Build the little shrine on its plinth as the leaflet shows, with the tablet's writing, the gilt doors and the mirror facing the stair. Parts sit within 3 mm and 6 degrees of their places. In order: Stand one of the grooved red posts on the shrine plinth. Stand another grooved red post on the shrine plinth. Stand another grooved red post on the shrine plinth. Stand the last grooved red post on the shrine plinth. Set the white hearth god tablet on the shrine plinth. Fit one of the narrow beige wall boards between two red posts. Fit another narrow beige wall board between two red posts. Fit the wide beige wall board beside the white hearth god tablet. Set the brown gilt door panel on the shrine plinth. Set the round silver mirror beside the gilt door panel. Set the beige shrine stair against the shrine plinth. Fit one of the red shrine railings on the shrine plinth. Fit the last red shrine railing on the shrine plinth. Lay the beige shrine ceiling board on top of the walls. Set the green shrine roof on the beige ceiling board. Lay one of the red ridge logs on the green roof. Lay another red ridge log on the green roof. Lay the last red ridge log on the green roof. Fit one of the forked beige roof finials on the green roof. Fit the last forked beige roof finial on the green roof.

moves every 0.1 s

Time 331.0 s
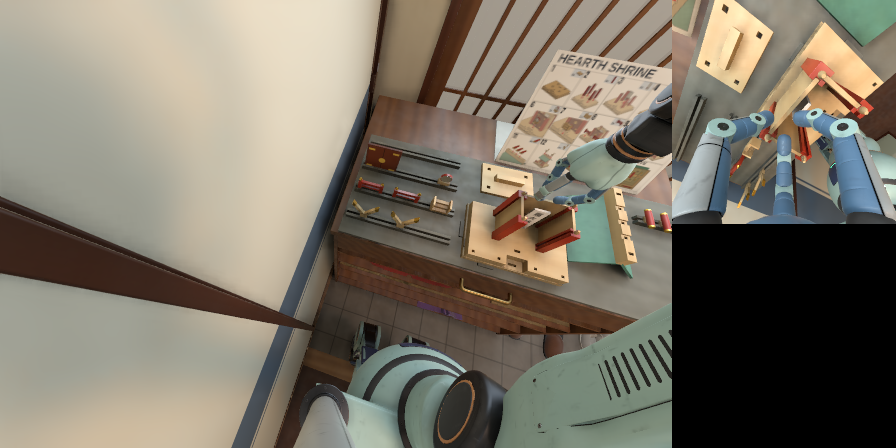C565 R621615325500600505485505401028t500478647i519511646m481511646e575512259

R470494516500471500500
R470498517499470500500
R471501517499470499500
R471503516500470499500
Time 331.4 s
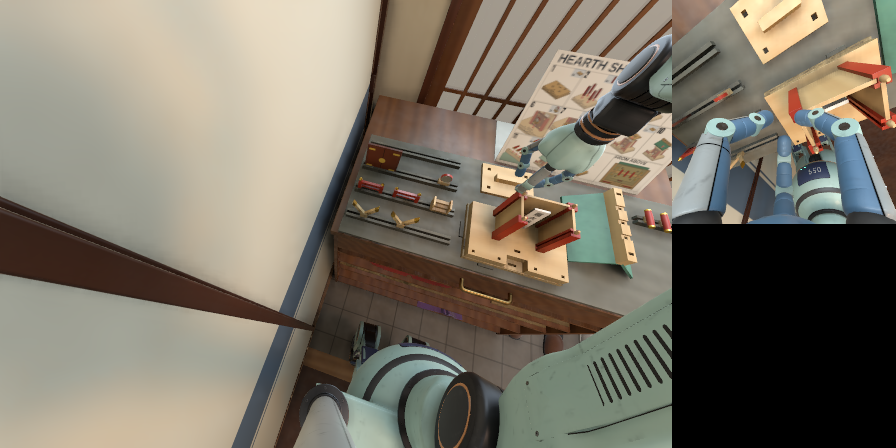C565 R608614332499600504529504404029t500477647i520511646m481512646e571511261

R470504516500470500500
R471504516500470500500
R471504517500470500500
R471504517500470500500
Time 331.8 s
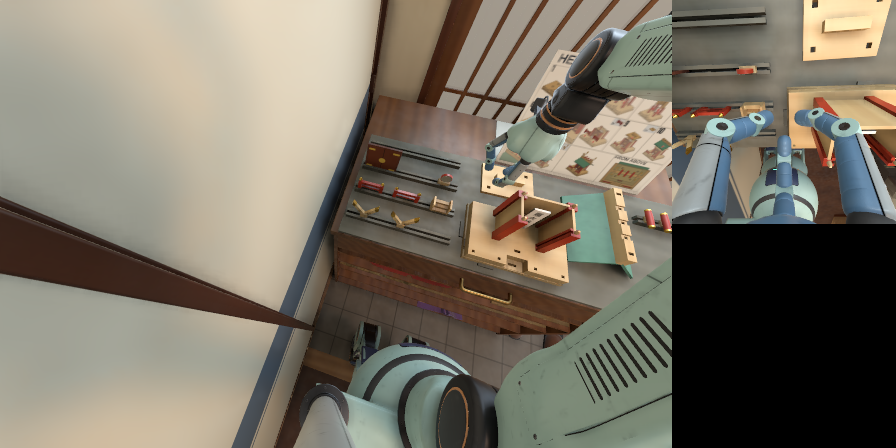C565 R595615339498600503568503427029t500477647i520511646m481512646e568513264

R470505517500470500500
R471505516500471500500
R471504516500470500500
R470504517500470500500
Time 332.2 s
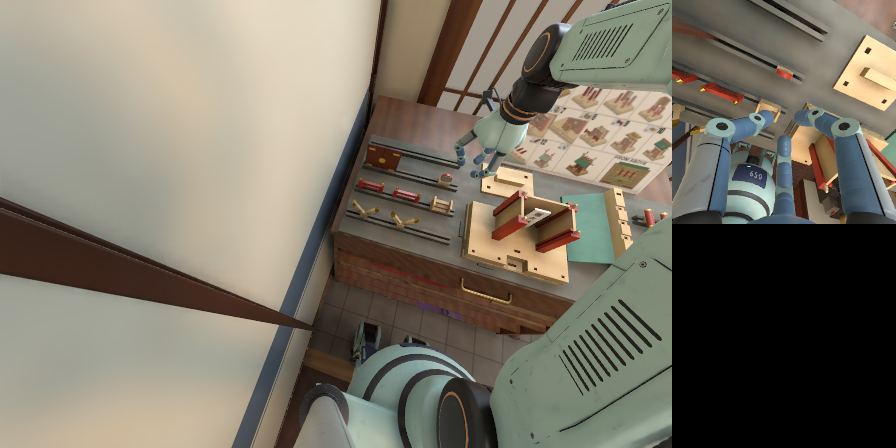C565 R582617346498600502594502465029t500477647i520511646m481512646e565515269

R471505517500470500500
R471505516500471500500
R470505517501470500500
R471504517501470500500
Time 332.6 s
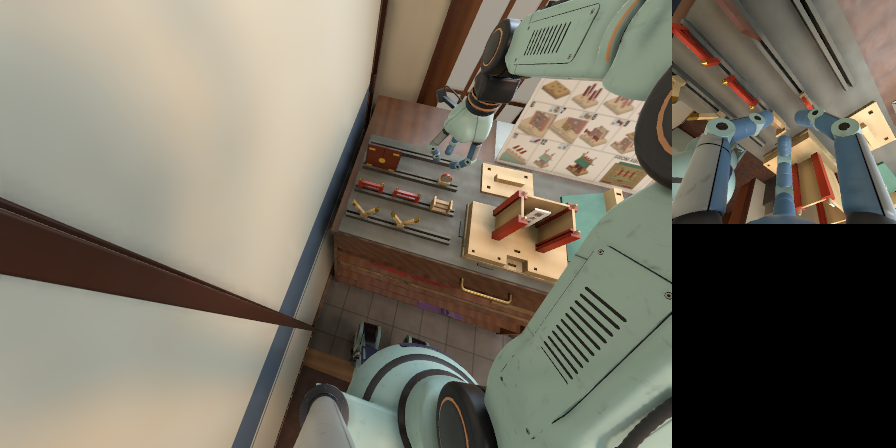C565 R569619353498600501599502510029t500477647i520511646m481512646e561518275

R471505516500470500500
R471504516500470500500
R470505517500470500500
R470505517500470500500
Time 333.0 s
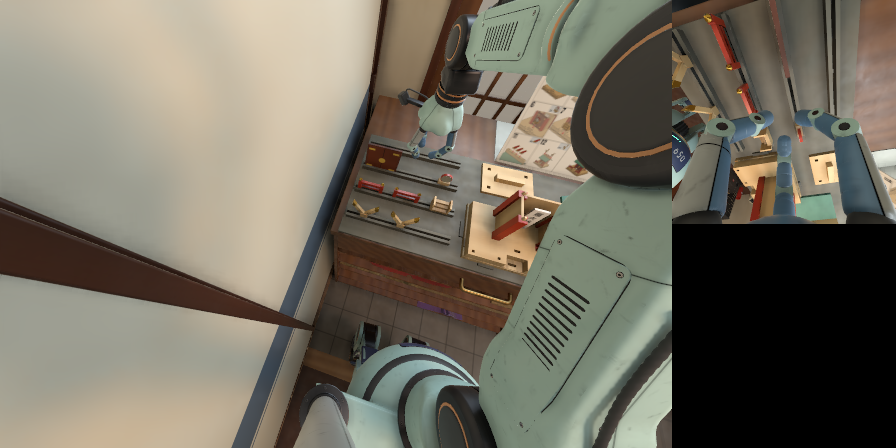C565 R556621361499600500585501553029t500477647i520511646m481512646e556522281

R470505517501470500500
R471504517501471500500
R470504516500471499500
R472505515500472499500
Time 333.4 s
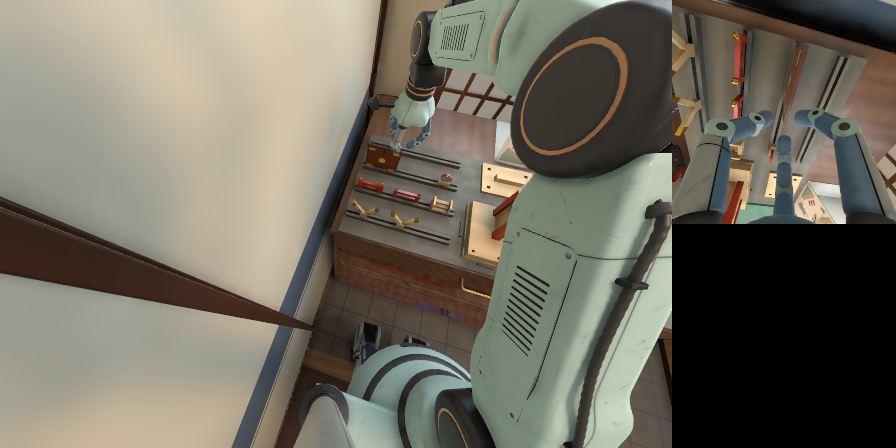C565 R542623368500600500553500585029t500477647i520511646m481512646e551528287

R478504512500478500500
R486502508500486500500
R493501504501493501500
R498501501
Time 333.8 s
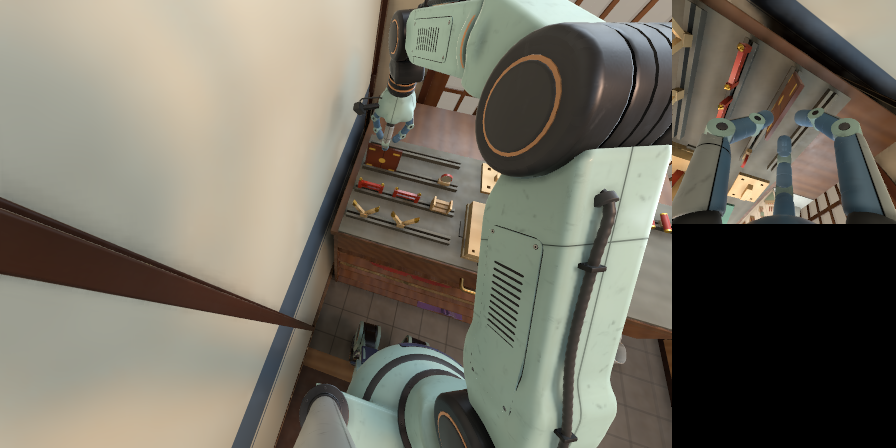C565 R535625371500600500531500595029t500477647i520511646m481512646e547532290

R500499500500500500500
hold
hold
hold
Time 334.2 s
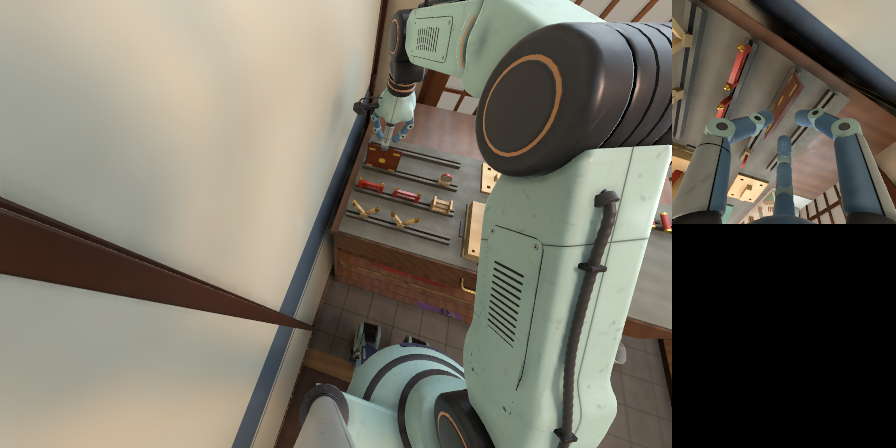C565 R535624371500600500531500595029t500477647i520511646m481512646e547532290

R501508500
R501516500
R500517500
R500514500
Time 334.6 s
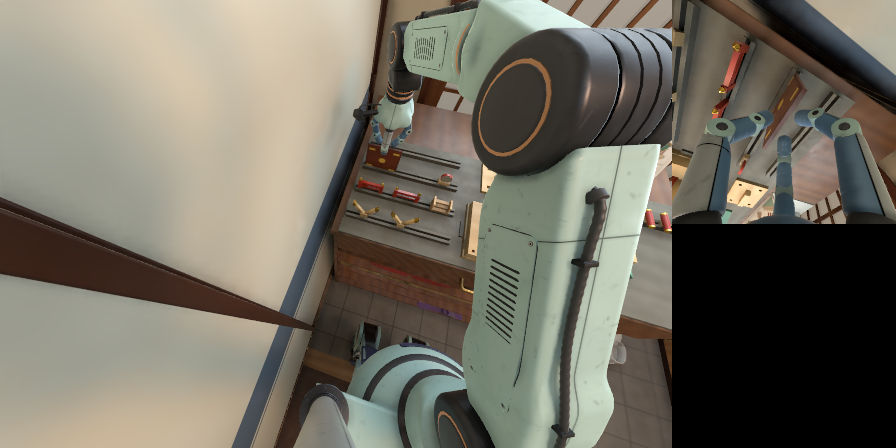C565 R536629371500600500531500595029t500477647i520511646m481512646e547533292

R500508500
hold
hold
Rt500505500i496498500m504497500
hold
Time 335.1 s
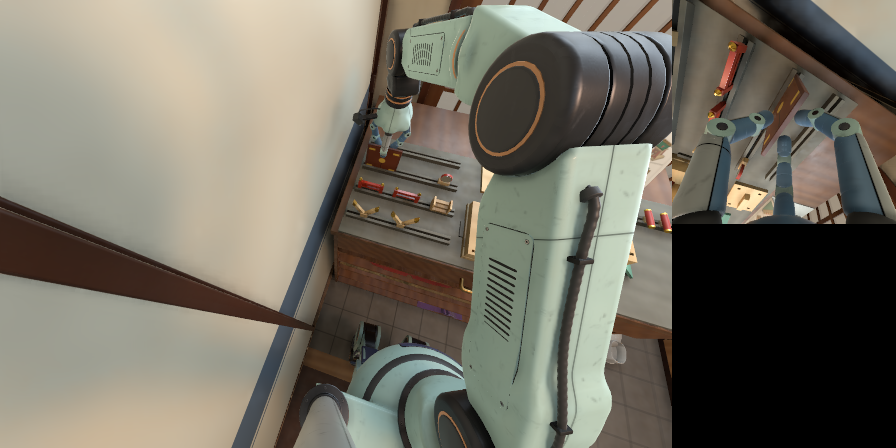C565 R536632372500600500531500595028t500478647i520511646m481511646e547534292

Rt500505500
Rt500505500i496498500m504497500
Rt500505500i496498500m504498500
Rt500505500m504498500
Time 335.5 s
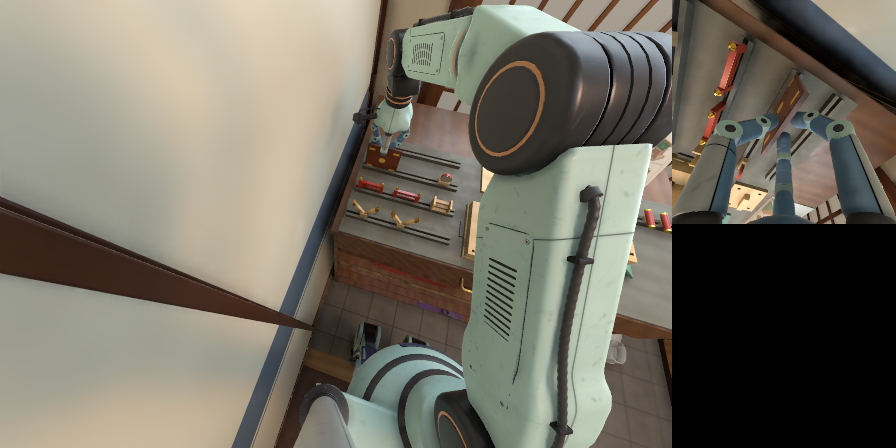C565 R536631372500600500531500595016t500485647i515508646m486508647e547534292

Rt500505500i496498500m504498500
Rt500506500i496498500m504497500
Rt500500499i496498500m500499500
Ri496497500
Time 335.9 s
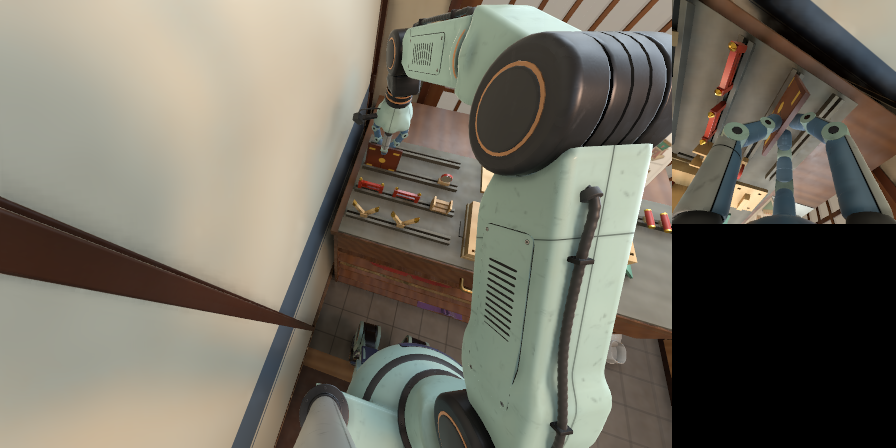C565 R536631372500600500531500595010t500489648i512508647m489507647e547534292

Ri495496500
Rt500502499i499499499m502499499
Rt500509496i493495495m509495495
Rt500515493i487491490m517490490
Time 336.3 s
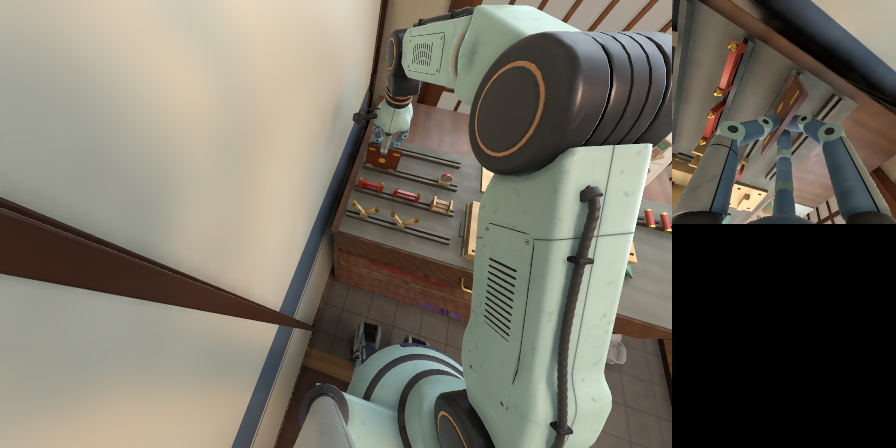C565 R536632372500600500531500595007t500487647i508506646m490507646e547534292

Rt500518491i483488487m519488487
Rt500517491m514489490
Rm512489491
R500500500t500516491i486488489m512488491
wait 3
Ri487487489m511487490
R500499500
R500493500
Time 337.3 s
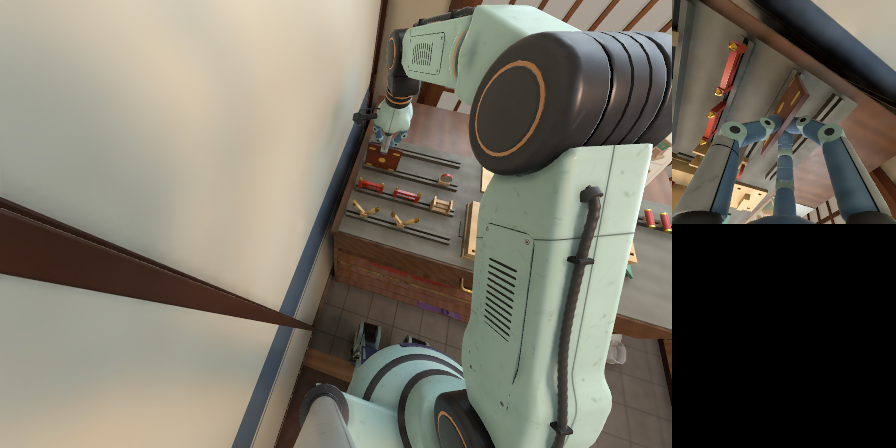C565 R536631371500600500531500595002t500489646i506505645m494505644e547534292

R502486499
R512483491i488486490m510487491
R524481482
R533480475499500500500
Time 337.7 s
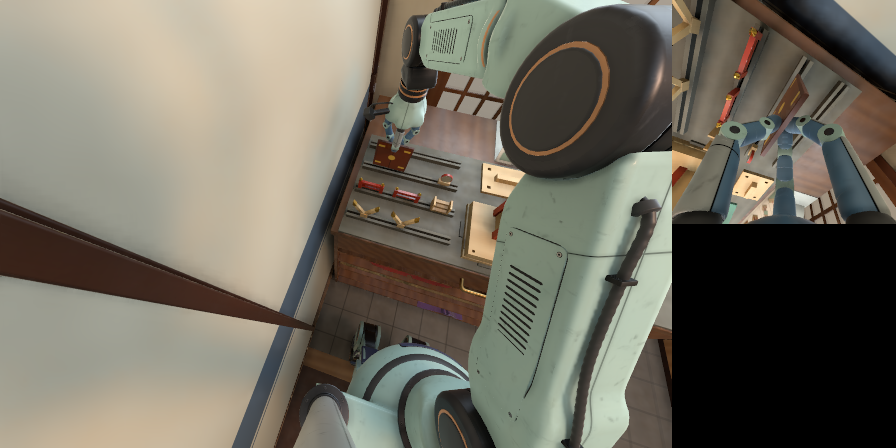C565 R543623366500600500531500595002t500489646i506505645m494505644e550528287

R537480472498500500500
R538480471
R538480471i489486490m509487492
R538481471498500499500
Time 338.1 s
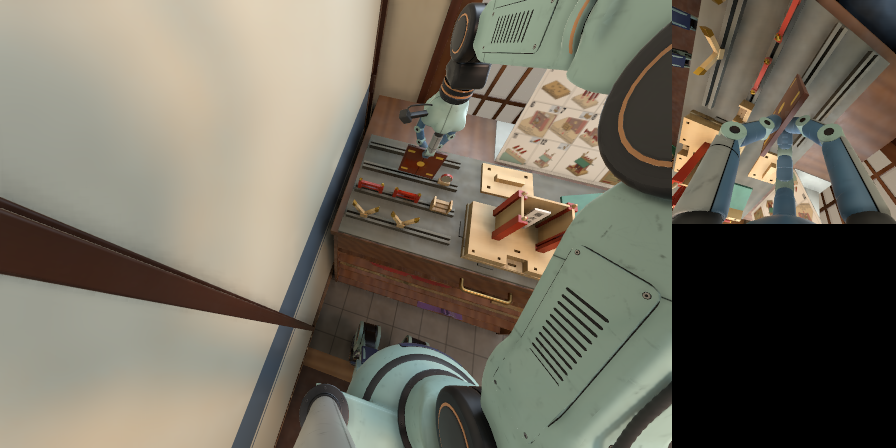C565 R559615354500600499531501595002t500488646i506505645m494505644e557518276

R538481471
R537480471498500500500
R538480471
R538481472t500518490m508486492
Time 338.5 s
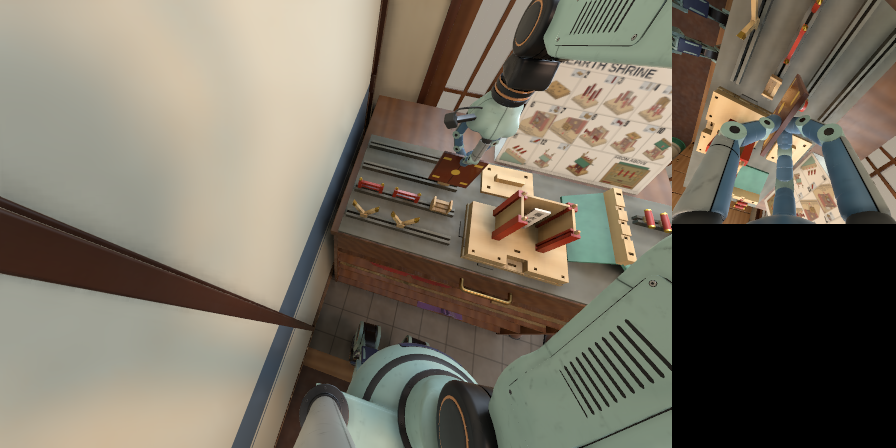C565 R574607343499600498531502595002t500488646i506505645m494505644e561511264

R538480472
R538480472498500500500
R537481471i490486491m507486493
R539482471
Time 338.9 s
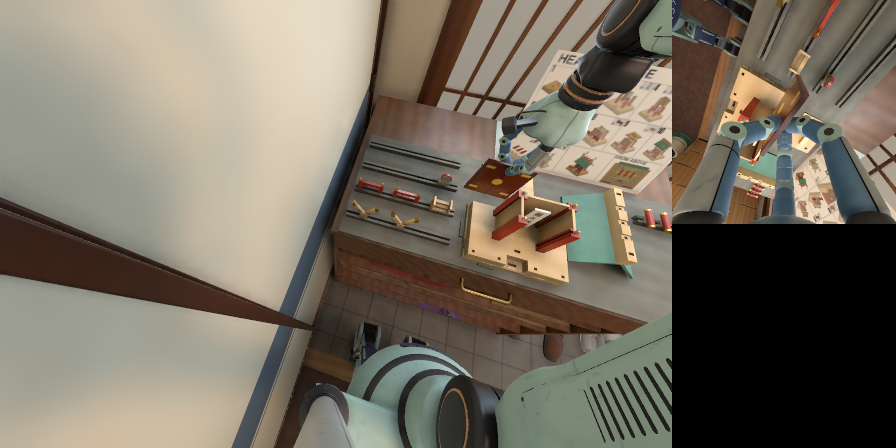C565 R593598329499600496531504595002t500488646i506505645m494504645e564507254

R539485471
R540489470
R541492470499500500500
R540495470
